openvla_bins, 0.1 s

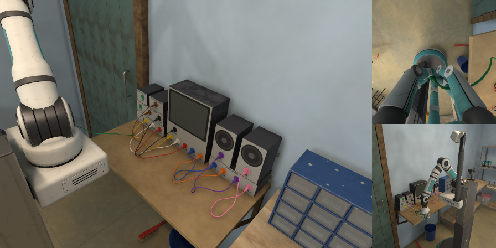R -642 35 1131, -6 83 55, 94 24 -26, 5, tips 0 -11 145, 8 -3 144, 5 7 144, -6 10 146, -20 -6 145. Base. Camera 853, 7 -83 -55

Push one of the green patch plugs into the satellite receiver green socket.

138 117 124 128 128 128 15 128 129 127 126 128 126 127 126 126 129 126 126 130 129 126 128 128 128
